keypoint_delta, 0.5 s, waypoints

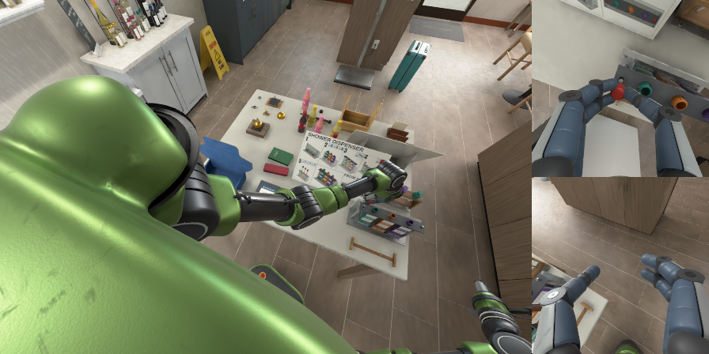R 686 702 -24, 75 65 13, 16 0 -99, 57, tips 0 -38 146, 12 37 146, -12 36 146. L 460 791 349, -11 99 7, 98 12 -13, 8, tips 0 12 144, 12 -13 146, -12 -13 146. Base. Camera 1008, 0 86 51, 100 0 0

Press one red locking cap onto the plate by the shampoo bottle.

R501498500498502504498503495t500500500i500500500m500500500 L500530500493499501507501499t500481492i500519491m500519491 B500500500
